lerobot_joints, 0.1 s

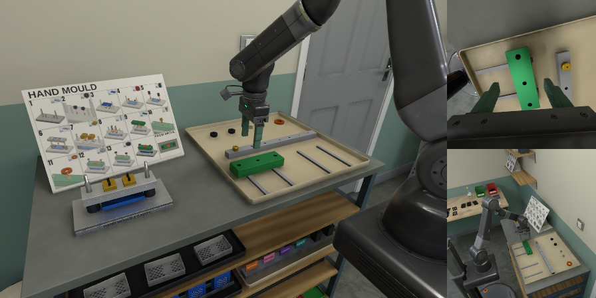R joints -26 38 93 0 49 -56, 508 148 130, 0 1 -100, 99 -14 0, 76. Torso joints 539. Base. Camera -113 575 499, 77 -42 -48, -46 -89 3
{"j1.pos": -26.0, "j2.pos": 38.1, "j3.pos": 92.8, "j4.pos": 0.5, "j5.pos": 48.8, "j6.pos": -56.3, "grip.pos": 69, "t1.pos": 539.1, "forward.pos": 0.0, "left.pos": 0.0, "turn_left.pos": 0.0}

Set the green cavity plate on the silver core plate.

{"j1.pos": -22.5, "j2.pos": 40.9, "j3.pos": 95.0, "j4.pos": 0.1, "j5.pos": 44.3, "j6.pos": -66.5, "grip.pos": 69, "t1.pos": 539.0, "forward.pos": -0.1, "left.pos": 0.0, "turn_left.pos": 0.0}
